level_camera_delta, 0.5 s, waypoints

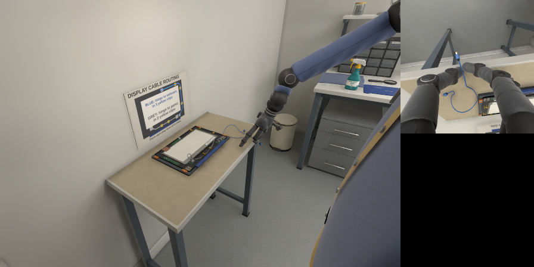R 262 626 928, -29 94 16, -72 -11 -69, 43, tips 0 -18 177, 15 -2 169, -15 97 175. Base. Camera 1468, -3 52 85, 100 5 0

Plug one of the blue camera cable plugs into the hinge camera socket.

R500500500500500500522t500476500i500498498m500500500 B500500500
